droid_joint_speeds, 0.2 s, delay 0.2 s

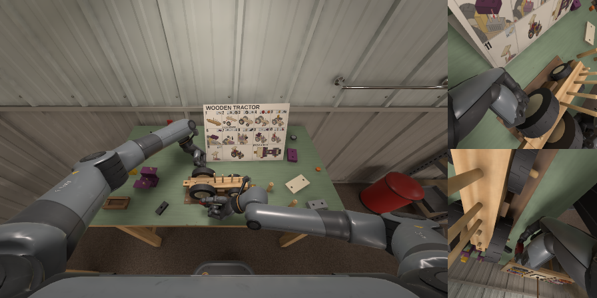R joints 26 48 -78 118 55 -24 171, 366 79 901, 18 98 -1, -20 3 -98, 9, tips 17 30 123, 25 65 125, 6 45 64, -14 43 56. L joints 55 29 -63 52 102 -79 16, 536 101 884, -83 -24 -49, -55 41 73, 0, tips 25 -42 81, 23 -47 124, 6 -44 75, -13 -40 67. Torso joints 776. Base. Head 0 50. Camera 127 -1 1526, 64 0 -77, 0 -100 0

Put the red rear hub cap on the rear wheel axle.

[-0.05, -0.03, 0.02, -0.02, -0.08, -0.02, 0.04, 1.00, 0.000, 0.000, 0.000, 0.000, 0.000, 0.000, 0.000, 0.000, 0.000, 0.000, 0.000, 0.000, -0.01, 0.02, 0.00, 0.04, 0.00, 0.01, 0.02, 1.00, 0.000, -0.002, -0.006, 0.000, 0.000, 0.000, 0.000, 0.000, 0.000, 0.000, 0.000, 0.000, -0.001, 0.000, 0.000, 0.00, 0.00, 0.00]
